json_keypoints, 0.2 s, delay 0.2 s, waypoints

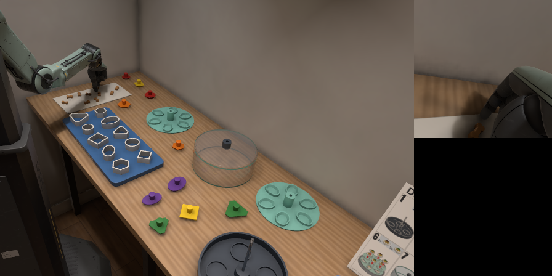R 646 -315 25, 0 0 -100, 98 -22 0, 23, tips 19 28 148, 20 86 150, 8 53 89, -13 48 80. Base. Camera -919 -326 812, 75 -31 -58, -31 -95 10
{"arm": {"points": [645.4, -314.6, 144.8, 624.7, -310.5, 24.7, 666.4, -319.8, 24.9], "thumb": [19.3, 27.5, 148.4], "index": [19.8, 86.0, 149.6], "middle": [7.9, 52.7, 89.4], "ring": [-13.2, 48.1, 79.9]}, "base": [0.0, 0.0, 0.000]}

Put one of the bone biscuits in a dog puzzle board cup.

{"arm": {"points": [640.6, -311.5, 149.6, 620.5, -307.6, 29.4, 662.7, -317.0, 29.9], "thumb": [19.4, 26.2, 148.6], "index": [19.6, 86.1, 149.6], "middle": [7.8, 52.7, 90.2], "ring": [-13.2, 48.1, 80.0]}}
